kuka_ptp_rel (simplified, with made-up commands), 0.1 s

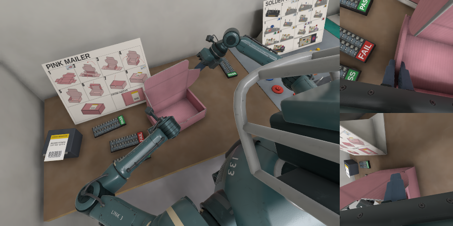R joints 52 48 -39 95 87 -76 41, 542 -199 954, 29 58 -76, -4 -79 -61, 0. L joints 61 31 -79 118 34 -91 78, 452 72 855, 52 -3 -85, -5 -100 0, 9. Torso joints 361. Base. Camera 96 217 1572, 46 -27 -85, -58 -82 -5

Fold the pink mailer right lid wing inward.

R: PTP_REL {A1 -0.68, A2 1.12, A3 -0.45, A4 5.16, A5 -4.16, A6 0.26, A7 4.69}
R: GRIP(0.3)
L: PTP_REL {A1 0.05, A2 0.04, A3 0.07, A4 0.03, A5 0.11, A6 -0.01, A7 -0.05}
L: GRIP(0.0)
